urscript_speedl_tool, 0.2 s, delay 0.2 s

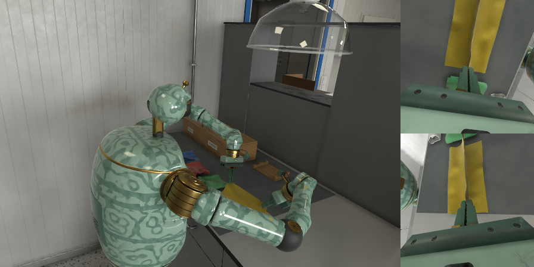R 310 680 1013, -52 75 42, 75 16 64, 2. L 179 680 1208, -4 96 -29, -85 -19 -50, 2. Base. Camera 1644, 2 34 94, 100 -5 0

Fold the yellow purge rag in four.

speedl(in_tool([-0.032, 0.046, 0.036, 0.02, -0.11, 0.04]), a=5) # right
rq_move(248) # right
speedl(in_tool([-0.013, -0.049, 0.047, -0.05, -0.02, -0.02]), a=5) # left
rq_move(255) # left
set_base([0.000, 0.000, 0.00])
